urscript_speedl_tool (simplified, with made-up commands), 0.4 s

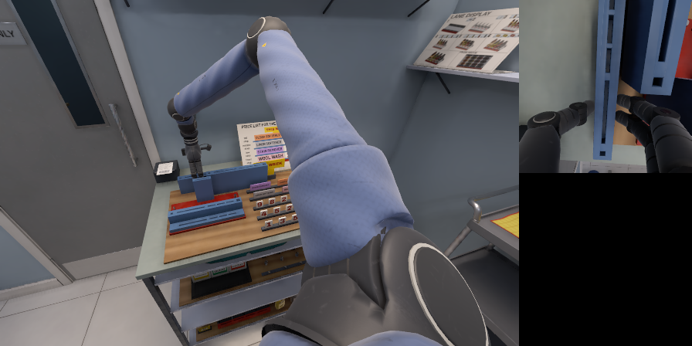R -308 565 826, 0 100 1, 30 1 -96, 32, tips 0 -28 176, 15 26 178, -15 27 178. Base. Head -51 33. Camera 1515, 0 56 83, 100 0 0

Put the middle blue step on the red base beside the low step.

speedl(in_tool([0.000, -0.001, 0.001, 0.00, 0.00, 0.00]), a=5)
rq_move(232)
set_thumb([0.000, 0.054, -0.024])
set_index([0.000, -0.045, -0.018])
set_middle([0.000, -0.045, -0.018])
set_base([0.000, 0.000, 0.000])
set_head([0.00, 0.00])
